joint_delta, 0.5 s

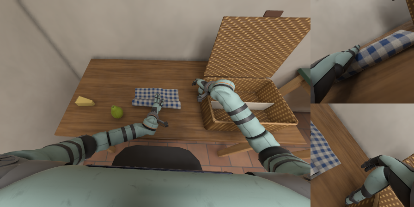R joints 16 35 -23 110 43 -74 45, 482 -210 122, 17 3 -99, 96 23 17, 75, tips 12 -5 104, 18 83 105, 3 83 105. L joints 22 15 -66 81 -28 -61 126, 435 -12 -12, 45 -31 -84, -89 -13 -43, 26, tips 47 -87 63, 22 -121 81, 4 -131 83. Torso joints 384. Base. Camera 68 2 651, 52 3 -86, 5 -100 0

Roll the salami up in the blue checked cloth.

R501500500498500501499499t500500500i500500500m500500500 L615453523317518611510498t500499500i500500500m499503504 B500500500
